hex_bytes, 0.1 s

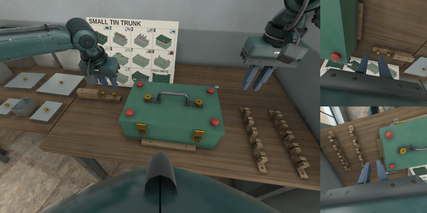R 252 256 310, 0 100 0, -99 0 13, 19. L -189 351 428, 3 97 25, -99 0 14, 28. Base. Head 0 48. Camera 1278, 0 74 67, 100 0 0

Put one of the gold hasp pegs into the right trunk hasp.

800800800800800800D3C7DB8548D1800800800BED800800800800800
